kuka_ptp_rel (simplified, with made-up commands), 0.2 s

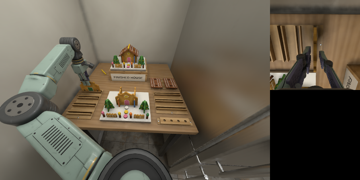R joints -67 102 81 66 82 103 91, 745 338 111, 0 0 -100, 100 -4 0, 22. Torso joints 619. Base. Head 0 43. Camera 239 0 504, 73 0 -68, 0 -100 0

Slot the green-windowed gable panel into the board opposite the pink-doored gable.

PTP_REL {A1 -0.07, A2 -0.07, A3 0.03, A4 0.16, A5 0.02, A6 -0.08, A7 -0.07}
GRIP(7.9)
